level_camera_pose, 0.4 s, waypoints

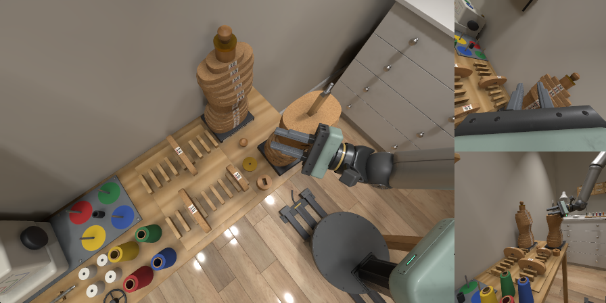R 110 447 190, -93 8 36, 17 -78 61, 26. Base. Camera 756, -2 94 34, 100 2 0
R528612297407508536517422561026 B500500500

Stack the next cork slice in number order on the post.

R505628294421524557538447576026
